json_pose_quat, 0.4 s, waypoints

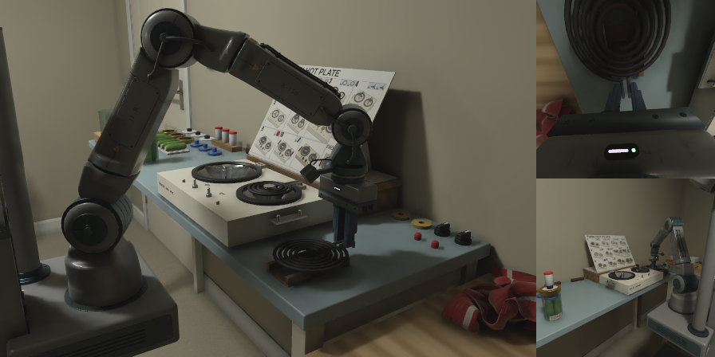R 462 -276 41, 0 0 -100, -5 100 0, 17. Base. Camera -83 -899 412, 49 82 -29, 86 -51 0
{"arm": {"position": [0.462, -0.276, 0.041], "rotation": [0.002, 0.024, -1.000, -0.002], "gripper": 0.017}, "base": [0.000, 0.000, 0.000]}

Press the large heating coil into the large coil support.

{"arm": {"position": [0.466, -0.243, 0.110], "rotation": [0.004, 0.025, -1.000, -0.002], "gripper": 0.000}}
